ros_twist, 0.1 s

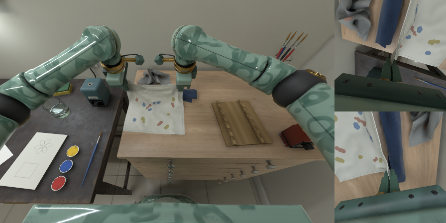R 555 -55 911, 20 0 -98, 98 -1 20, 2. L 559 174 910, 21 0 -98, -98 0 -21, 2. Base. Head 0 55. Camera 173 0 1281, 57 0 -82, 0 -100 0

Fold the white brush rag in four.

right_twist: {linear: {x: -0.067, y: -0.005, z: 0.026}, angular: {x: 0.04, y: -0.09, z: 0.04}}
right_gripper: {position: 0.003}
left_twist: {linear: {x: -0.068, y: -0.004, z: 0.026}, angular: {x: 0.00, y: -0.13, z: 0.00}}
left_gripper: {position: 0.003}
cmd_vel: {linear: {x: 0.000, y: 0.000}, angular: {z: 0.00}}
head: {pan: 0.00, tilt: 0.00}
